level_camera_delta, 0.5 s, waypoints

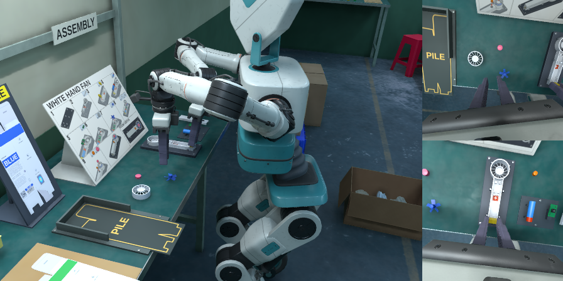R -40 709 1326, -16 99 5, 27 0 96, 23. L -123 649 1094, 0 100 0, 2 0 100, 26. Base. Camera 755, 2 47 88, 100 -4 0

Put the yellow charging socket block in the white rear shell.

R496508501495500483494 L500500500 B500500500
